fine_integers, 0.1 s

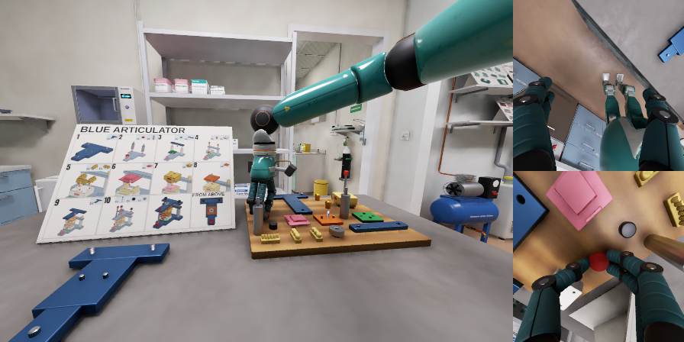R 460 -393 36, 0 0 -100, -26 97 0, 23, tips 0 -21 145, 12 19 146, -12 19 146. L 398 227 232, 0 0 -100, 0 -100 0, 126, tips 0 75 145, 12 -74 147, -12 -74 147. Base. Head -46 9. Camera 172 -67 214, 69 -71 -16, -72 -70 0
46016,-39251,3565,-4134,31122,20,2261,0,-2090,14471,1152,1887,14612,-1151,1874,14566,39802,22736,23168,31401,42,-29,12610,0,7514,14544,1151,-7407,14654,-1152,-7407,14654,0,0,0,-8002,1603

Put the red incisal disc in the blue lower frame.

45985,-39144,5743,-4134,31111,20,816,0,-1644,14329,1151,1502,14488,-1152,1487,14459,39791,22748,23188,31400,44,-21,12610,0,7514,14544,1152,-7408,14653,-1152,-7408,14653,-11,15,0,-8011,1603
